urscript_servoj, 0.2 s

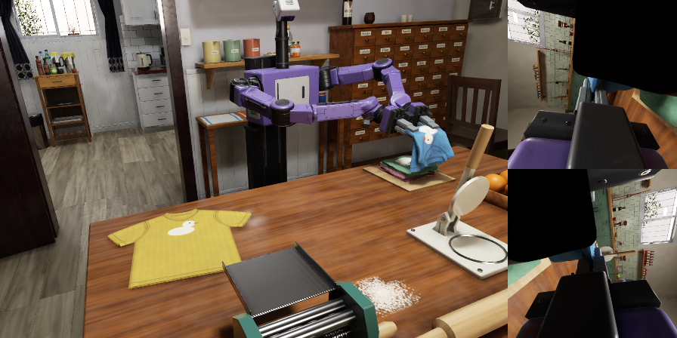R joints 78 1 99 63 -19 76 150, 741 54 190, 97 -3 -26, 26 -4 97, 9. L joints 105 37 61 86 -164 -29 22, 755 146 188, 92 -28 -26, -26 4 -96, 10. Torso joints 642. Base. Camera 1482 -1022 531, -81 47 -35, 52 85 -5
servoj([1.3556, 0.0147, 1.7285, 1.1077, -0.3231, 1.3291, 2.6246]) # right
rq_move(230) # right
servoj([1.8277, 0.6531, 1.0568, 1.5007, -2.8565, -0.5132, 0.3894]) # left
rq_move(229) # left
set_torso([0.642])
set_base([0.000, 0.000, 0.0000])

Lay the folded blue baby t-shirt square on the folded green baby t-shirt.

servoj([1.3276, -0.0196, 1.7208, 1.0407, -0.3425, 1.2786, 2.6657]) # right
rq_move(237) # right
servoj([1.6897, 0.6788, 1.1947, 1.4602, -2.8832, -0.5026, 0.2876]) # left
rq_move(236) # left
set_base([0.000, 0.000, 0.0001])
